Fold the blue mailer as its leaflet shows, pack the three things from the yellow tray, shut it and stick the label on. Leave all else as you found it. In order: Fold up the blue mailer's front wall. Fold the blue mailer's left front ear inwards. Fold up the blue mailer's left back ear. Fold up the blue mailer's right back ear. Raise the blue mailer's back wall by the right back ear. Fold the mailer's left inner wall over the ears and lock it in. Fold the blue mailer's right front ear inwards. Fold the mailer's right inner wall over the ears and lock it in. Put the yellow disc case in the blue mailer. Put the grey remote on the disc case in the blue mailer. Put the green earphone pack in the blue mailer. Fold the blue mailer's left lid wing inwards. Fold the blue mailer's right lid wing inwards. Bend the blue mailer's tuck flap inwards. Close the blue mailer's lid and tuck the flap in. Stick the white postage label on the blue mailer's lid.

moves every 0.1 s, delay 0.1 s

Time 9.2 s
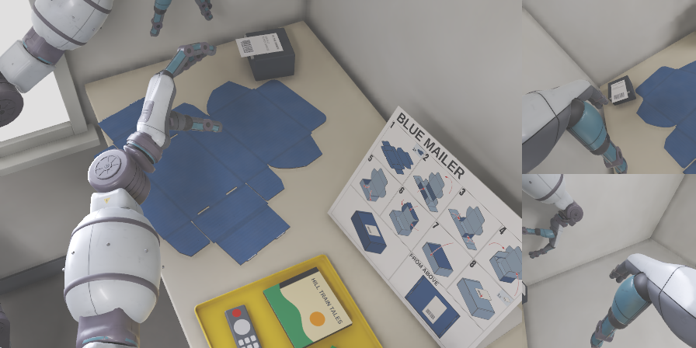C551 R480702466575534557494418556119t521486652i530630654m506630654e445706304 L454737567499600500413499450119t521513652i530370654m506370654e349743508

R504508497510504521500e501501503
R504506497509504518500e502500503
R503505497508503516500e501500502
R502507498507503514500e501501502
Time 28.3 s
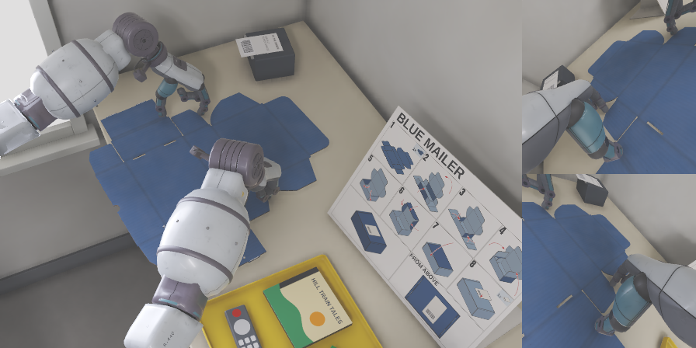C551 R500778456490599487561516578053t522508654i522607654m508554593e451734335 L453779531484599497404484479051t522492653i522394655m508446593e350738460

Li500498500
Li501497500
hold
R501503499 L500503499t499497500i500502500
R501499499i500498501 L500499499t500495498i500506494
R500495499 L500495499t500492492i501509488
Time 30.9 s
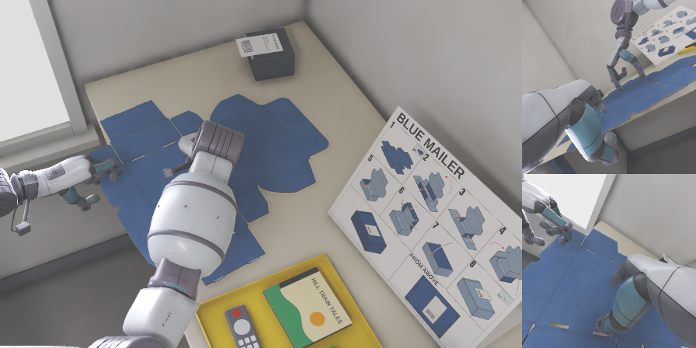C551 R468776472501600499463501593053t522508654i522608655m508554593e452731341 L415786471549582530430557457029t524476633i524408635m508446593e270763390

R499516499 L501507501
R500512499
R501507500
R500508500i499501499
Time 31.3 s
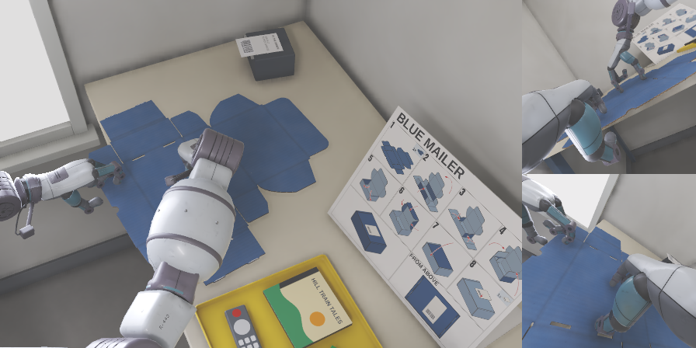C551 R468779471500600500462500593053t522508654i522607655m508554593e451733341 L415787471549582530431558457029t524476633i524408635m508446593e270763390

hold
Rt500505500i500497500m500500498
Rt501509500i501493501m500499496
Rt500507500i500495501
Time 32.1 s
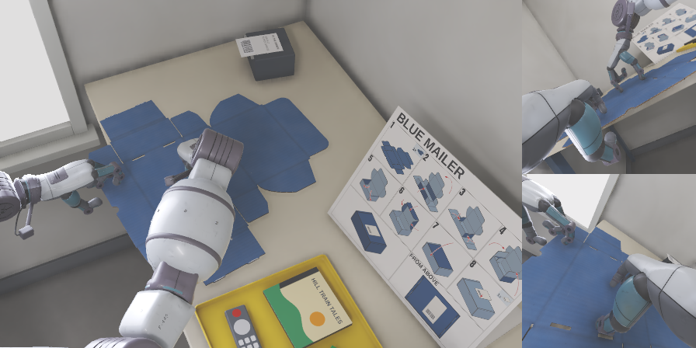C551 R467779472500600500462500593051t521509653i521606655m508554587e450733341 L415787471549582530430558457029t524476633i524408635m508446593e270763390

Rm500500501
Rm500500502 L502500502
Rt501500500m500500503
Ri500501500
Rt500499500m500500502
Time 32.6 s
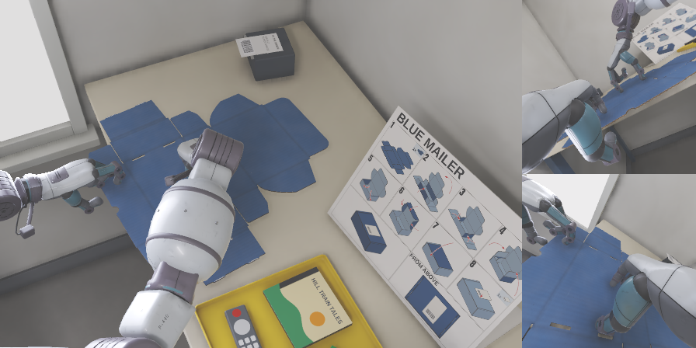C551 R467779472500600500462500593051t521509653i521606654m508554589e450733341 L415787471549582530430558457029t524476633i524408635m508446593e270763390

R501509499
R501511499
R502513499m500501501
R502514498
R502515498
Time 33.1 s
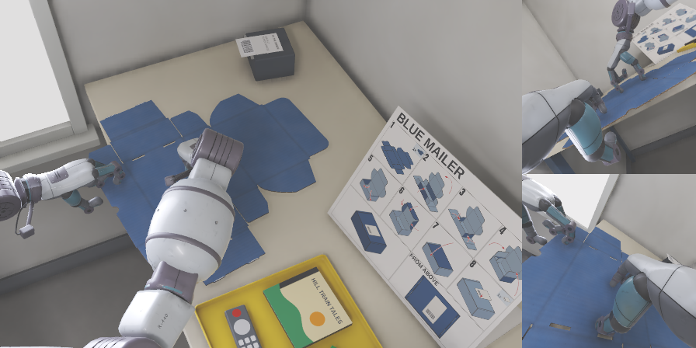C551 R467779472500600500462500593052t521508653i521606654m508555591e450732341 L415787471549582530430558457029t524476633i524408635m508446593e270763390

Rm500500501
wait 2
L504499502
R502516498 L507498503
L511497505
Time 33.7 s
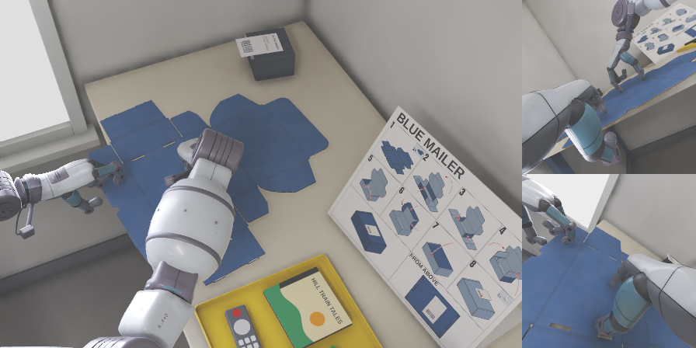C551 R467779472500600500462500593052t521508653i521606654m508554592e450733341 L416786472549582530430558457029t524476633i524408635m508446593e271763391

L513497505
L512494505499499501500
L511490504498499503500e511503510
L510485505496500505500e507502524
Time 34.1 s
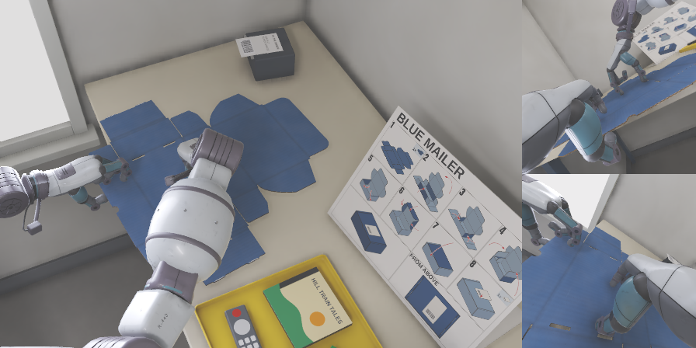C551 R467779472500600500462500593052t521508653i521606654m508554592e450733342 L420784473547583530430556456030t524477633i524408635m508446593e276764392

L511481506495500507500e505500537
L513478509494500509500t500499500e511500547
L517477511493500511500e522500548
L521480514492500512500t500498500e534501545
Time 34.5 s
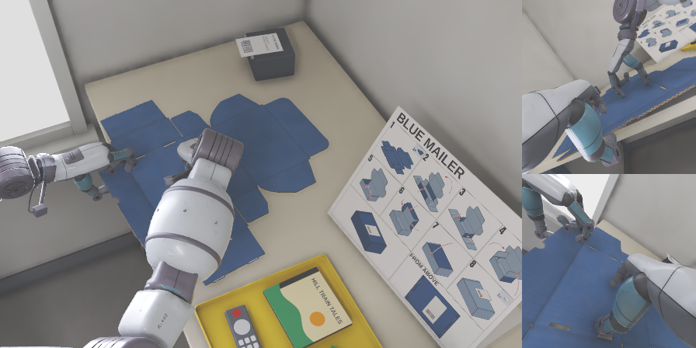C551 R467779472501600500462500593052t521508653i521606654m508554592e451733341 L424776475535591523423542452031t524478634i524408635m508446593e280765408

L526482516492500512500
L528488517492500512500
R501517498 L529492518493500511500t500498499
L528497518494500508500
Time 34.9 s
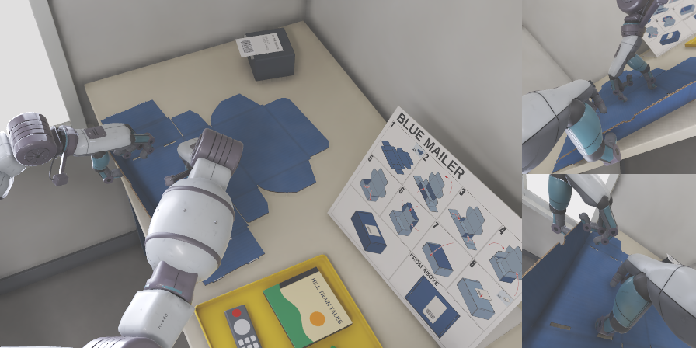C551 R467779472501600500463500593052t522508653i521606654m508554592e450733342 L433771481521597514418525448030t524477634i524408635m508446593e298764423

L528502518496500506500
L526506517497500504500
L523508515t500498499
L518509512
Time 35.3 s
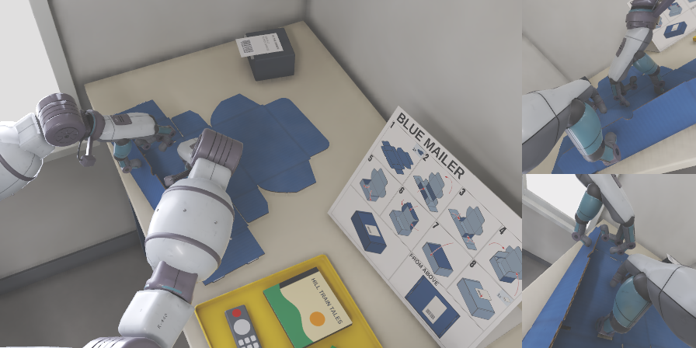C551 R467779472501600500463500593052t522508653i521606654m508554592e450733342 L442773487517598510417520447029t524476633i524408635m508446593e310762430

L514509509
L510508507t500499499
L507505505
R502517498 L505505504
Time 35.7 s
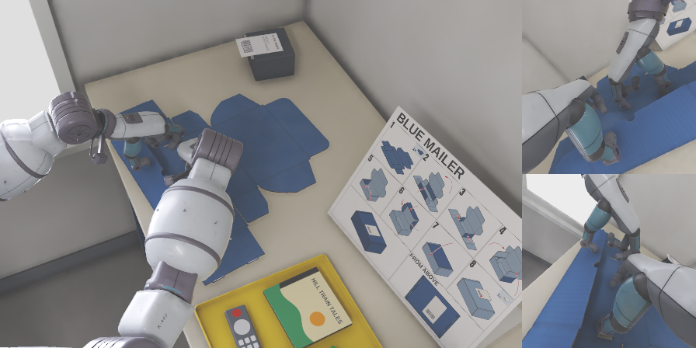C551 R467779472501600500463500593052t521508653i521606654m508554592e450733342 L444774488517598510417520447029t524476633i524408635m508446593e313762431

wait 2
L504504503
L503504502
L502503502
L498501499
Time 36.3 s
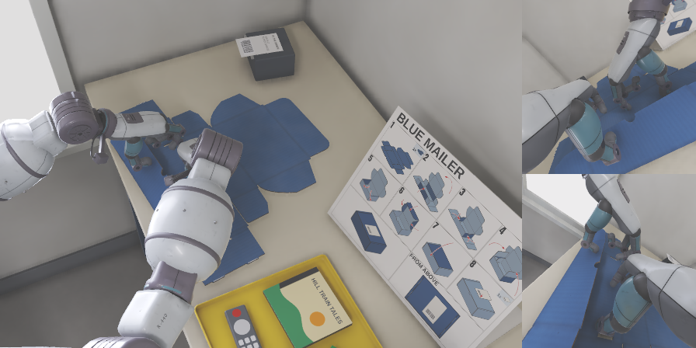C551 R467779472501600500463500593052t521508653i521606654m508554592e450733342 L444774488517598511417520447029t524476633i524408635m508446593e313762431

L494498497t500499500
L488495493
L484494490t500500501
L480496488501500498500t500501501
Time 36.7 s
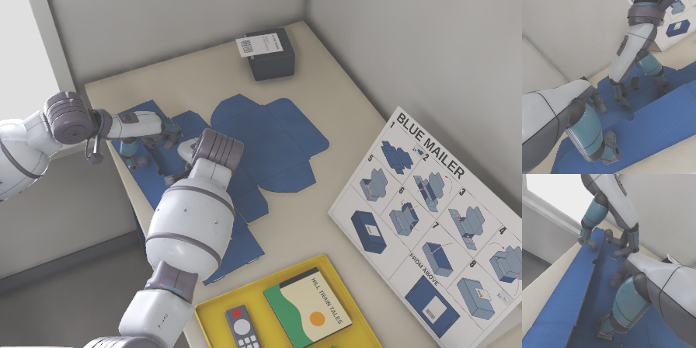C551 R467779472501600500462500593052t522508653i521606654m508554592e450733342 L440771485517598511417520447028t524475632i524408635m508446593e308763430

L479498489502500497500
L478501493501500496500t500501501
L479501501499500495500
L479502511497499495500
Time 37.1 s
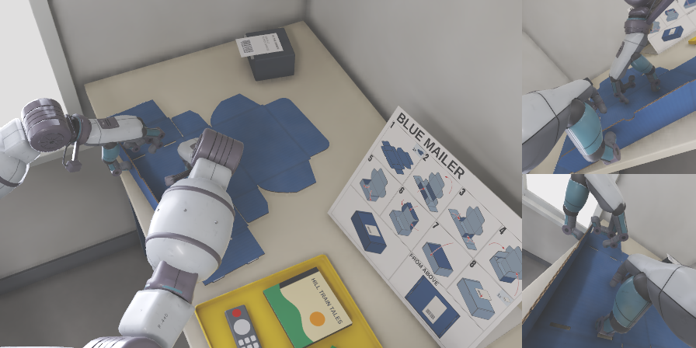C551 R467779472501600500462500593052t522508653i521606654m508554592e450733342 L431770482523597512419526448029t524476634i524408635m508446593e297764425

L479502521494498495500
L477505531490497495500
L476507539488496494500
L476509540487496494500
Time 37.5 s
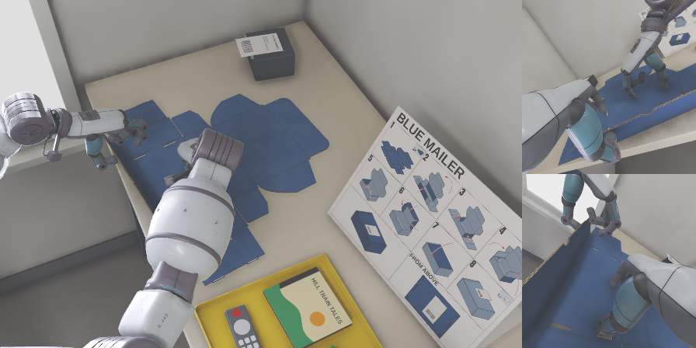C551 R467779472501600500462500593052t522508653i521606654m508554592e450733342 L423771490529596504422526443029t524476634i524408635m508446593e288761429

L479509537488496495500
L485508529491497497500
L491506519494498498500
L496504510
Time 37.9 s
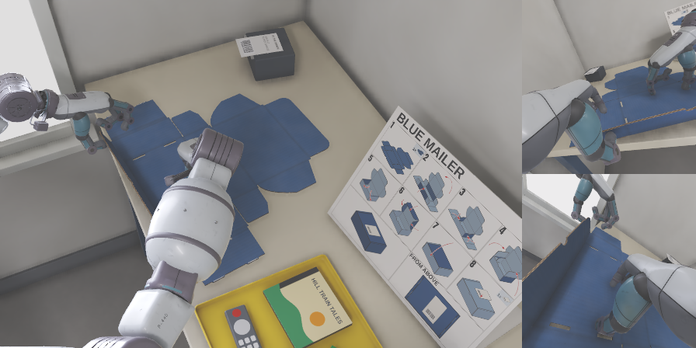C551 R467779472501600500462500593052t522508653i521606654m508554592e450733342 L415773503535593491427522436029t524476634i524408635m508446593e283759434

hold
L502502501500499500500
L502502501
hold
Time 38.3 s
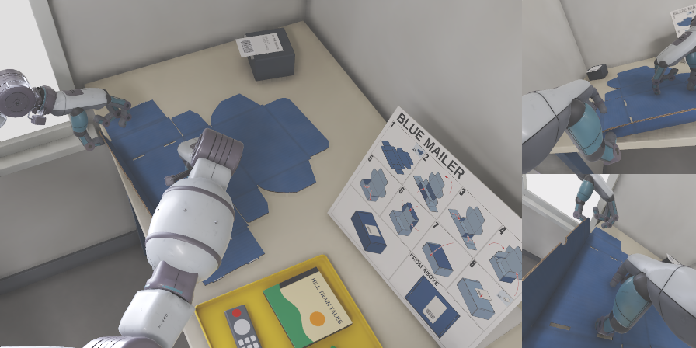C551 R467779472501600500462500593052t522508653i521606654m508554592e450733342 L414774504536593491428522434029t524476634i524408635m508446593e283759433

hold
hold
L502504501
hold
hold
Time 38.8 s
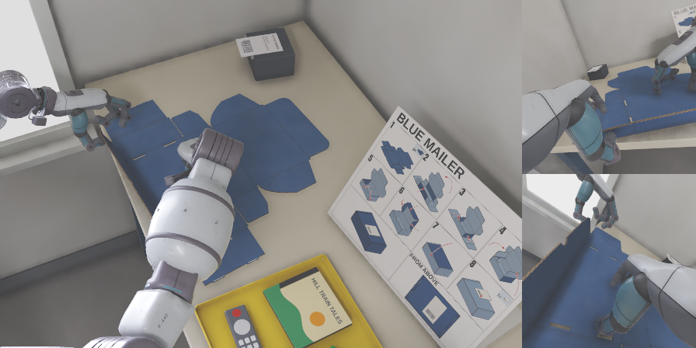C551 R467779472501600500462500593052t522508653i521606654m508554592e450733342 L414774504536593491428522434029t524476634i524408635m508446593e283759433

L501502502
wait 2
L501503502t499503504i499497504
L501503504499500501500t495506510i498497508
L501503506497501502500t496508514i497492514
L502503508496501502500t498509514i498492515
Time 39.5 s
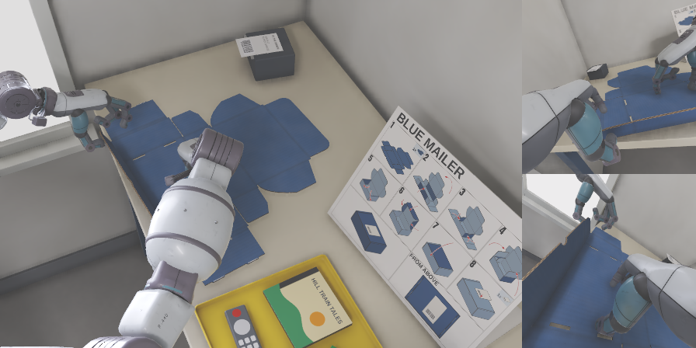C551 R467779472501600500462500593052t522508653i521606654m508554592e450733342 L414775505535593490428521434035t522480641i523404641m508446593e283758435

L504505510495501502500t503511510i500493510
L507506512495501503500t503510505i500493504
L514505515495502503500t503510502i500488501
L520505517496503504500t502510501i499486501
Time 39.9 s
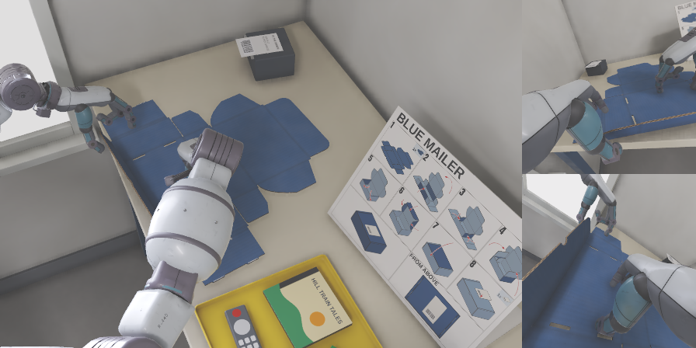C551 R467779472501600500462500593052t522508653i521606654m508554592e450733342 L416776509532593483425513435056t523494653i522391654m508446593e287756441

L527506516496504504500t502513500i500491501
L532506515497505505500t500511499i500492500
L535506509498506505500t496508499
L535505504499507506500e537493518
